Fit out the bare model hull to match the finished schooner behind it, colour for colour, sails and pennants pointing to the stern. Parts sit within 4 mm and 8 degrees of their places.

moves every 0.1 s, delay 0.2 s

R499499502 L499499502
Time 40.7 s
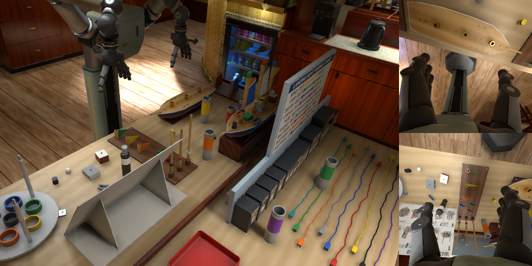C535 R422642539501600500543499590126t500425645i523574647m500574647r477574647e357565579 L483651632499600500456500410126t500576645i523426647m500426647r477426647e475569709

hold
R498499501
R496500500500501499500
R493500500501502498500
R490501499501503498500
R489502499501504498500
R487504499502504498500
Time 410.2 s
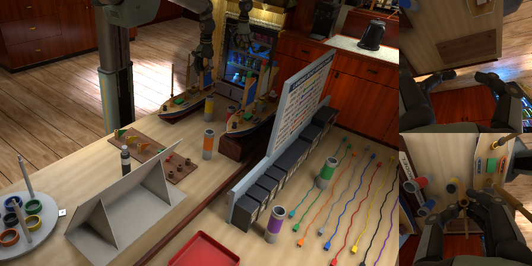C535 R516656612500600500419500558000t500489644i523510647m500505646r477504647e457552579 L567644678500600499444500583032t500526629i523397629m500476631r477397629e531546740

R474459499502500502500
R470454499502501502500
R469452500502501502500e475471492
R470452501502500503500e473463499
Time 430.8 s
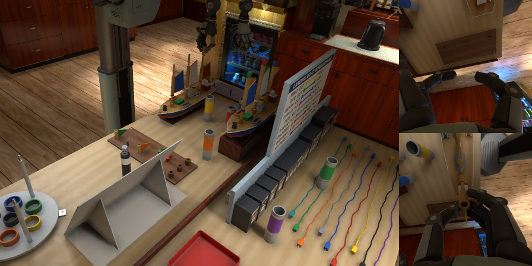C535 R518642658492600501422493562000t500489644i523511646m500506647r477507645e469544612 L567644678500600499444500583032t500526629i523397629m500476631r477397629e531546740

R498504499
R498504500
R498503500
R498503500t500506498m500493497
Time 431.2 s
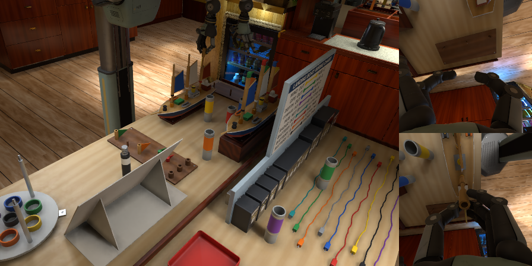C535 R518644657492600500422493562000t500489644i523511646m500506647r477507645e469545612 L567644679500600499444500583032t500526629i523397629m500476631r477397629e531546740

hold
hold
hold
hold
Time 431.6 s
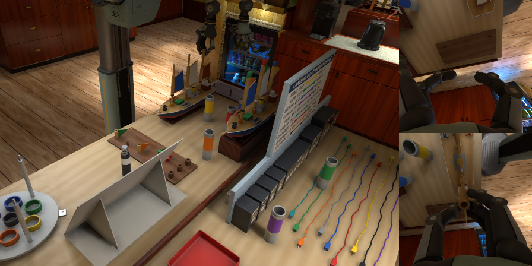C535 R518646658491600500422493562000t500489645i523511646m500505647r477507645e470546612 L567644678500600499444500583032t500526629i523397629m500476631r477397629e531546740

hold
R497499498
hold
hold
hold
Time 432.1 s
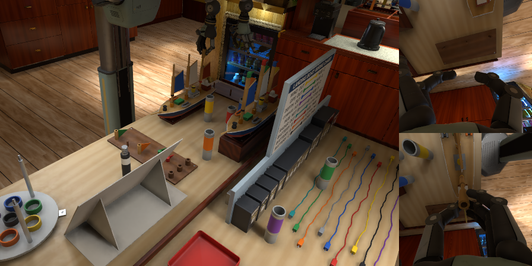C535 R517646657491600500422493562000t500489645i523511646m500505647r477507645e470546611 L567644679500600499444500583032t500526629i523397629m500476631r477397629e531546740

R498508500501501500500
R498517499502501500500
R498524499503501500500
R498526499503501499500
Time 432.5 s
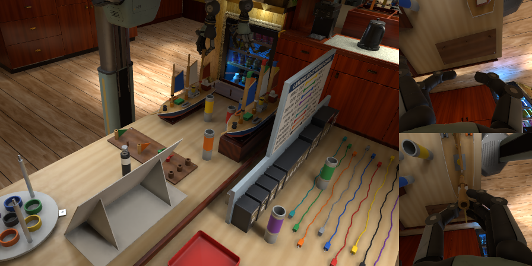C535 R517647657492600501422493563000t500489645i523511646m500505647r477507645e470547611 L567644679500600499444500583032t500526629i523397629m500476631r477397629e531546740

R497522499502501499500
R497515500e502509499
R497508500501501500500e502504503
R498502500e501502501
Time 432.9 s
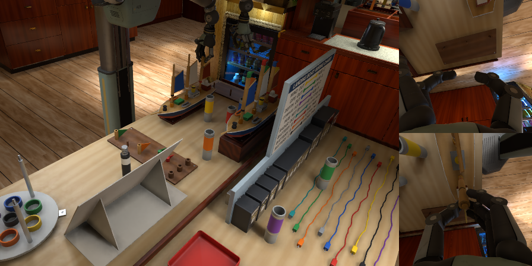C535 R517657657492600505423491563000t500489645i523511646m500505647r477507645e471554608 L567644678500600499444500583032t500526629i523397629m500476631r477397629e531546740

Ri500497500r500498500
hold
Rt500505498i500498500m500495498
Rt500502499i500499499m500498499r500499499
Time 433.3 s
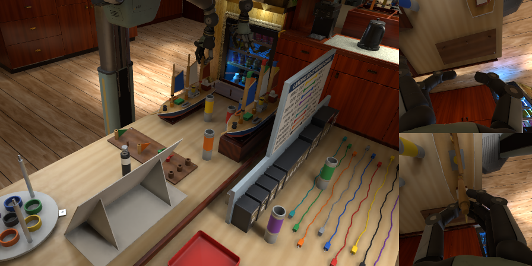C535 R517660657492600506424490564000t500489645i523510646m500505646r477507646e471555608 L567644679500600499444500583032t500526629i523397629m500476631r477397629e531546740

Rt500499500i500500499m500501500r500500499
Ri500501499r500501499
Rt500499500m500501500r500502500
Rt500499500i500501500m500501500
Rt500497500i500503500m500503500r500504500
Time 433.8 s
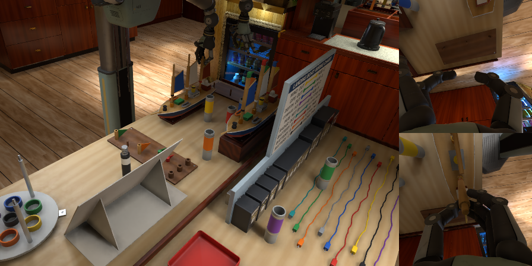C535 R517660657492599506424490564001t500487645i523512646m500506647r477507645e471555608 L567644679500600499444500583032t500526629i523397629m500476631r477397629e531546740

Rt500492500i500507500m500509500r500508501
Rt500490500i500510500m500513500r500511501
Ri500509500m500513500r500511501
hold
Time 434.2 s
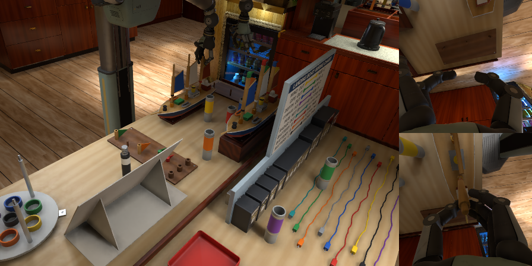C535 R517660657492599506424490564010t500483645i523516646m500511647r477513646e471555608 L567644679500600499444500583032t500526629i523397629m500476631r477397629e531546740

Ri500502500
R498497500
R498489500
R498480500
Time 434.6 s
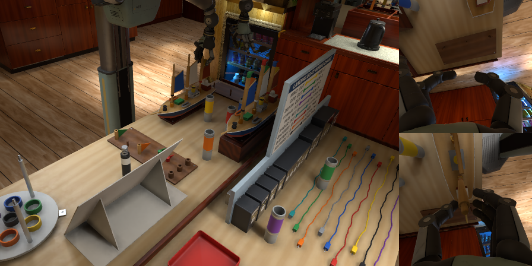C535 R517660657492599506424490564027t500477645i523523646m500522647r477521647e471555608 L567644679500600499444500583032t500526629i523397629m500476631r477397629e531546740

R498474499
R498475500
R498484500
hold
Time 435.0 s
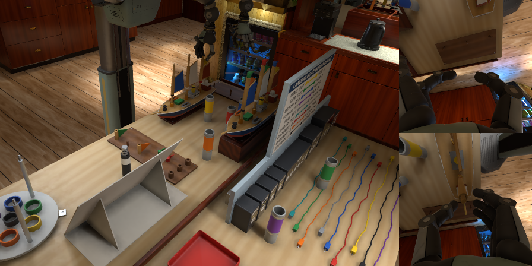C535 R517651657492600506424490564028t500477645i523523646m500522647r477522647e470551607 L567644679500600499444500583032t500526629i523397629m500476631r477397629e531546740

hold
hold
hold
hold
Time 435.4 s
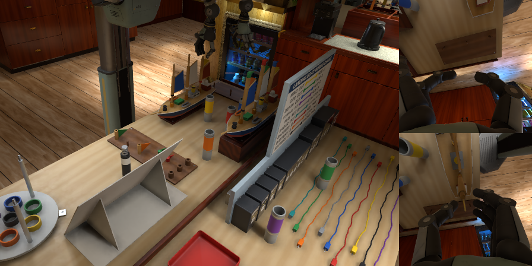C535 R517649657492599506424490564028t500477645i523523646m500522647r477522647e469548607 L567644679500600499444500583032t500526629i523397629m500476631r477397629e531546740

R490488496499500499500
R481478492499499499500
R470476487499499498500
R460480483
R455483481499499499500
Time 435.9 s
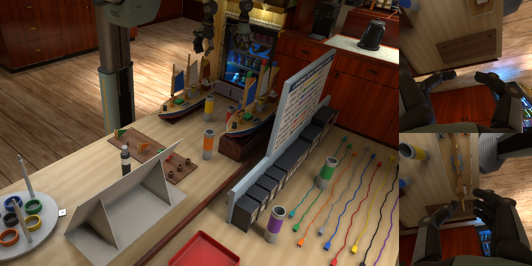C535 R514644656493600505423491564028t500477645i523523646m500522647r477522647e467545604 L567644679499600499444500583032t500526629i523397629m500476631r477397629e531546740

R454485481499499499500e475485470
R454489481499499498500
R453495481499498499500
R456509482499498499500
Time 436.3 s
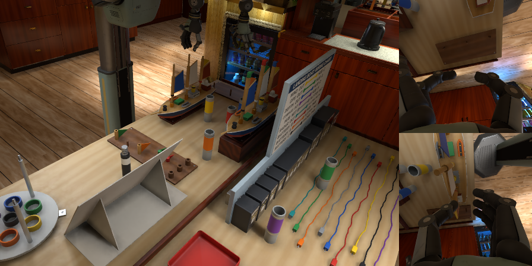C535 R496637648496600503422495563028t500477645i523523646m500522647r477522647e457538589 L567644678500600499444500583032t500526629i523397629m500476631r477397629e531546740

R462523484498499499500
R472535488498499499500
R483544493499499499500e510525494
R491548497500499499500e514529499
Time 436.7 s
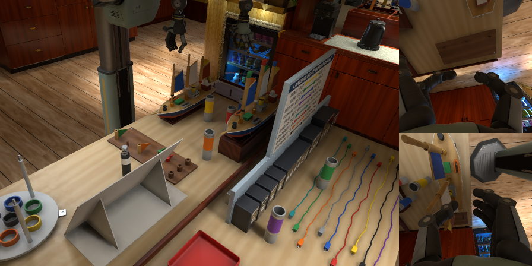C535 R478640640499600501421498561028t500477645i523523646m500522647r477522647e449539578 L566644679500600499444500583032t500526629i523397629m500476631r477397629e531546740

R496550499499499499500
R498549500
R498544500500500499500
R498537500
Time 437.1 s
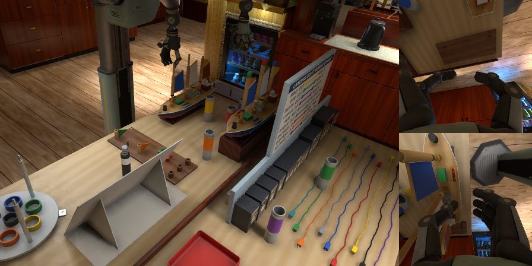C535 R473661638500600500420500560028t500477645i523523646m500522647r477522647e455551577 L567644678500600499444500583032t500526629i523397629m500476631r477397629e531546740

R498527499
R498515500
hold
hold
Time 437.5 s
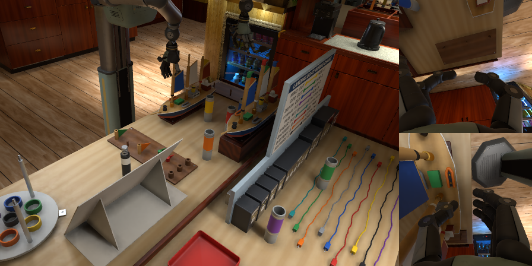C535 R473678638500600500420500560028t500477645i523523646m500522647r477522647e459564578 L567644678500600499444500583032t500526629i523397629m500476631r477397629e531546740

hold
R499499499 B499495500
B497484500
B495471500
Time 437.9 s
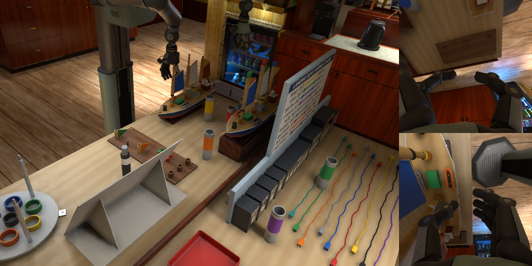C535 R473679638500600500420500560028t500477645i523523646m500522647r477522647e459565578 L567644679500600499444500583032t500526629i523397629m500476631r477397629e531546740

B494464500
B495469500
B497483500
hold
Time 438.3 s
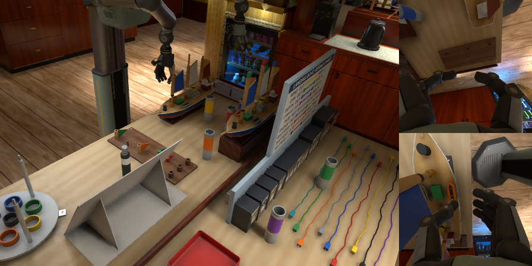C535 R467679630500600500420500560028t500477645i523523646m500522647r477522647e452565570 L560644671499600499444500583032t500526629i523397629m500476631r477397629e524546732

hold
hold
hold
hold
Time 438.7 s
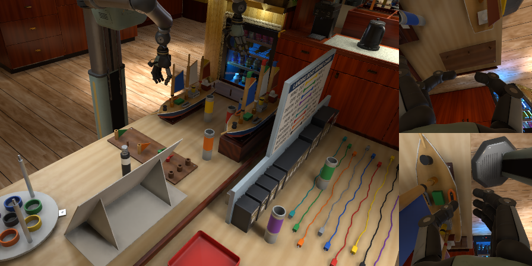C535 R463679626501600500420500560028t500477645i523523646m500522647r477522647e450565567 L557644666500600500444500583032t500526629i523397629m500476631r477397629e521546728

hold
hold
hold
hold
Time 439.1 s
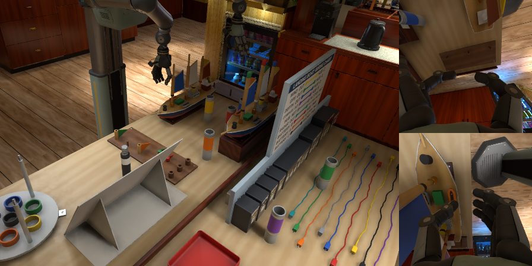C535 R463679625501600500420500560028t500477645i523523646m500522647r477522647e449565567 L556644666500600500444500583032t500526629i523397629m500476631r477397629e521546729

R493502490
R483506475
R476509463
R473510457
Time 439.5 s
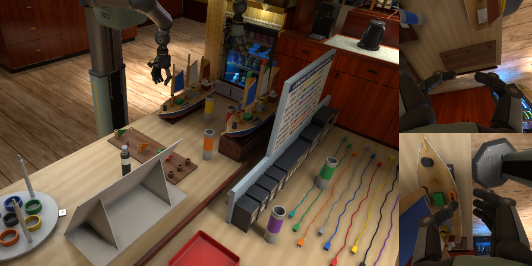C535 R462680623500600500420501560028t500477645i523523646m500522647r477522647e448566565 L557645668499600499444500583032t500526629i523397629m500476631r477397629e521546729

R472510456e456514461 L497498498
R472510457e448522460
R473511458e442523463
R473511458e437521470
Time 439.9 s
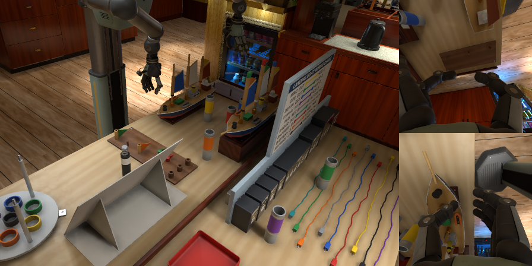C535 R451684604501600500420500560028t500477645i523523646m500522647r477522647e433569550 L557644667500600499444500583032t500526629i523397629m500476631r477397629e521546729

R472510457e436516476
R472510456e435513482
R473510457500500501500e439511488
R474511458e443509493
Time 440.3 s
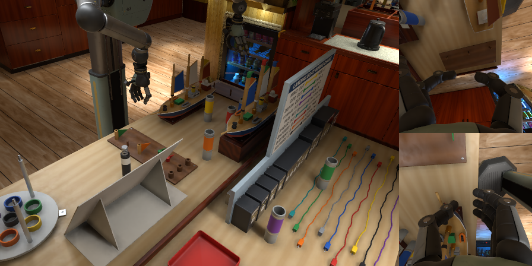C535 R441689587501600500420501560028t500477645i523523646m500522647r477522647e405578535 L557644667500600499444500583032t500526629i523397629m500476631r477397629e521546729

R473511457e445509499
R474510457e449503501
R474512459e461500504
R476514463
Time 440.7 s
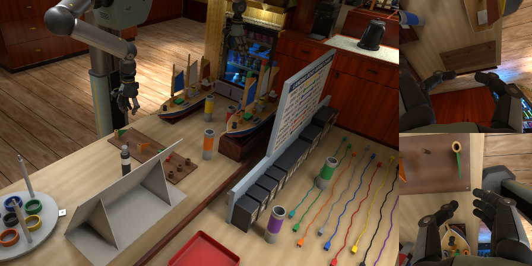C535 R430694568500600500420500560028t500477645i523523646m500522647r477522647e379582532 L557644667500600499444500583032t500526629i523397629m500476631r477397629e521546729

R483517473
R489518484
R495511493
hold
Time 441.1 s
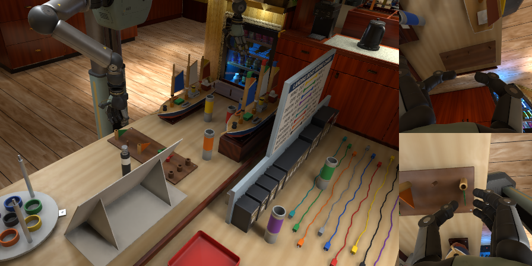C535 R420700552500600500420500560028t500477645i523523646m500522647r477522647e364583533 L556644667500600499444500583032t500526629i523397629m500476631r477397629e521546728

hold
hold
hold
hold
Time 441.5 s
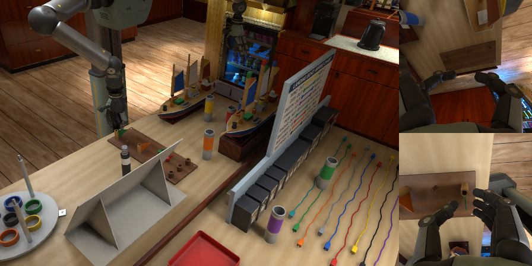C535 R419703550500600500420500560028t500477645i523523646m500522647r477522647e364583533 L557644667500600500444500583032t500526629i523397629m500476631r477397629e521546728

R501499502
hold
hold
hold
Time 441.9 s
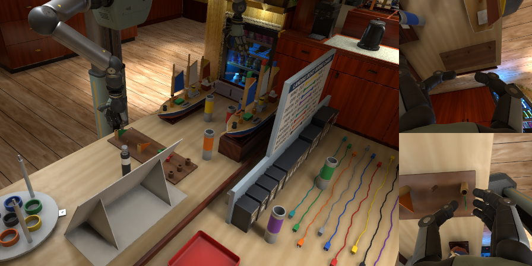C535 R419703550500600500420500560028t500477645i523523646m500522647r477522647e364583533 L557644667500600500444500583032t500526629i523397629m500476631r477397629e521546728

R498512500
R497524499
R498526500500499500500
R500520501
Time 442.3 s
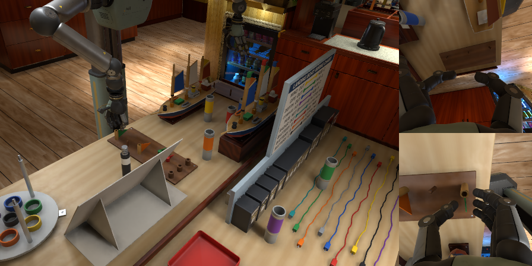C535 R419707550500600500420500560028t500477645i523523646m500522647r477522647e365584533 L557644667500600499444500583032t500526629i523397629m500476631r477397629e521546728

R500511501
hold
hold
hold
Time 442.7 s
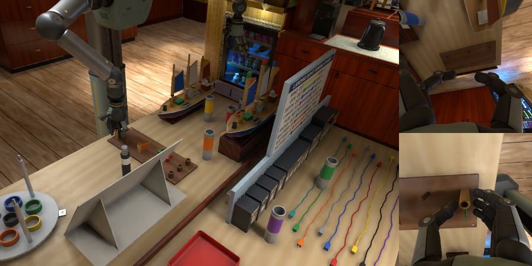C535 R419715549500600500420500559028t500477645i523523646m500522647r477522647e369588533 L557644666500600500444500583032t500526629i523397629m500476631r477397629e521546728

R499499501t500502500m500498500r500498500
R498499500t500504500i500496500m500495500r500496500
Rt500505500r500495500
Rt500505500m500495500r500495500
